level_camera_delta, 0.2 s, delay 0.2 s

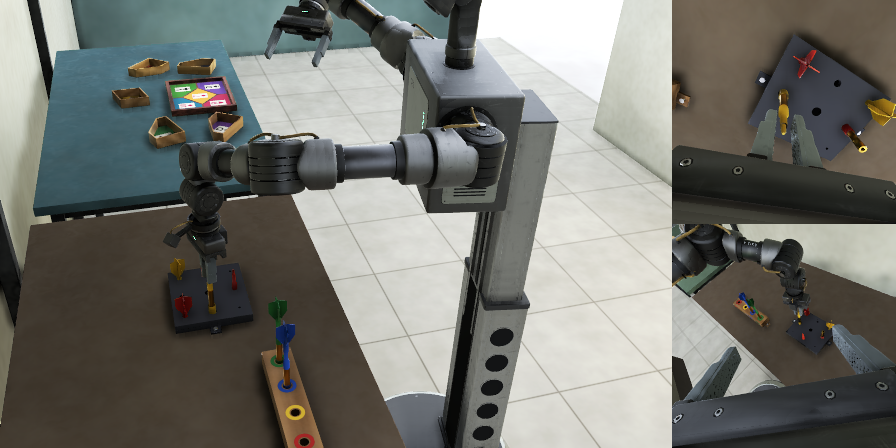R -89 542 1552, -32 61 -73, -91 1 41, 110. L -267 949 1262, 0 100 0, -53 0 85, 19. Base. Camera 1077, 1 54 84, 100 -2 0

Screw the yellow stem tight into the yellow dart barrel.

R500500499 L500500499500387500500 B500500500
